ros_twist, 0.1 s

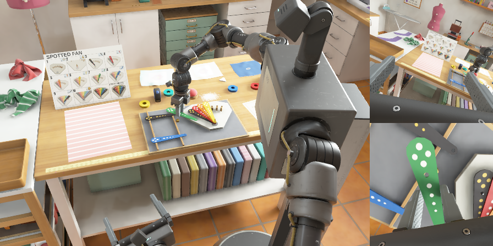R 432 -487 86, 4 -2 -100, -47 -88 0, 28. L 509 377 475, 52 -85 -9, -85 -52 9, 110. Camera 372 832 1152, 2 -76 -65, -100 -3 1

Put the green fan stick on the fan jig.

right_twist: {linear: {x: -0.215, y: -0.106, z: 0.001}, angular: {x: -0.02, y: -0.02, z: -1.23}}
right_gripper: {position: 0.000}
left_twist: {linear: {x: -0.001, y: 0.001, z: 0.000}, angular: {x: 0.00, y: 0.00, z: 0.00}}
left_gripper: {position: 0.110}
